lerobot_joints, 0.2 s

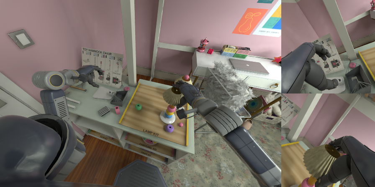R joints 51 52 -80 127 24 -64 41, 465 -40 284, 41 27 -87, 79 36 49, 96, tips 15 -10 123, 21 106 124, 4 104 125, -12 101 122, -28 100 104. L joints 76 36 -32 121 51 -89 2, 434 392 301, 40 -14 -91, -91 -17 -37, 62, tips 15 -8 124, 24 -86 126, 6 -85 125, -10 -40 66, -21 -39 59. Torso joints 578. Base. Camera 94 38 678, 63 20 -75, 31 -95 1
{"right_j1.pos": 50.6, "right_j2.pos": 51.5, "right_j3.pos": -79.7, "right_j4.pos": 127.0, "right_j5.pos": 23.8, "right_j6.pos": -63.6, "right_j7.pos": 40.6, "right_grip.pos": 100, "right_thumb_x.pos": 15.1, "right_thumb_y.pos": -10.3, "right_thumb_z.pos": 123.5, "right_index_x.pos": 20.9, "right_index_y.pos": 106.4, "right_index_z.pos": 124.0, "right_middle_x.pos": 4.2, "right_middle_y.pos": 104.2, "right_middle_z.pos": 125.4, "right_ring_x.pos": -12.4, "right_ring_y.pos": 101.1, "right_ring_z.pos": 121.9, "right_little_x.pos": -28.2, "right_little_y.pos": 100.5, "right_little_z.pos": 104.4, "left_j1.pos": 76.0, "left_j2.pos": 35.7, "left_j3.pos": -32.5, "left_j4.pos": 120.5, "left_j5.pos": 51.1, "left_j6.pos": -88.7, "left_j7.pos": 2.5, "left_grip.pos": 65, "left_thumb_x.pos": 14.6, "left_thumb_y.pos": -8.4, "left_thumb_z.pos": 124.3, "left_index_x.pos": 24.0, "left_index_y.pos": -85.5, "left_index_z.pos": 125.6, "left_middle_x.pos": 6.5, "left_middle_y.pos": -85.3, "left_middle_z.pos": 125.1, "left_ring_x.pos": -9.7, "left_ring_y.pos": -40.1, "left_ring_z.pos": 65.9, "left_little_x.pos": -21.3, "left_little_y.pos": -39.0, "left_little_z.pos": 59.3, "t1.pos": 577.6, "forward.pos": 0.0, "left.pos": 0.0, "turn_left.pos": 0.0}

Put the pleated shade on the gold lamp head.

{"right_j1.pos": 56.3, "right_j2.pos": 48.5, "right_j3.pos": -85.7, "right_j4.pos": 124.2, "right_j5.pos": 21.9, "right_j6.pos": -56.6, "right_j7.pos": 37.8, "right_grip.pos": 90, "right_thumb_x.pos": 15.8, "right_thumb_y.pos": 3.8, "right_thumb_z.pos": 126.5, "right_index_x.pos": 19.8, "right_index_y.pos": 96.5, "right_index_z.pos": 127.0, "right_middle_x.pos": 4.9, "right_middle_y.pos": 101.3, "right_middle_z.pos": 125.6, "right_ring_x.pos": -12.4, "right_ring_y.pos": 100.9, "right_ring_z.pos": 121.9, "right_little_x.pos": -28.1, "right_little_y.pos": 100.3, "right_little_z.pos": 104.0, "left_j1.pos": 76.1, "left_j2.pos": 35.6, "left_j3.pos": -32.5, "left_j4.pos": 120.5, "left_j5.pos": 51.1, "left_j6.pos": -88.7, "left_j7.pos": 2.3, "left_grip.pos": 65, "left_thumb_x.pos": 14.7, "left_thumb_y.pos": -7.8, "left_thumb_z.pos": 124.3, "left_index_x.pos": 24.1, "left_index_y.pos": -86.3, "left_index_z.pos": 125.5, "left_middle_x.pos": 6.4, "left_middle_y.pos": -84.8, "left_middle_z.pos": 125.1, "left_ring_x.pos": -9.7, "left_ring_y.pos": -40.1, "left_ring_z.pos": 66.1, "left_little_x.pos": -20.6, "left_little_y.pos": -39.3, "left_little_z.pos": 59.1, "t1.pos": 578.0, "forward.pos": -0.1, "left.pos": 0.2, "turn_left.pos": 0.0}
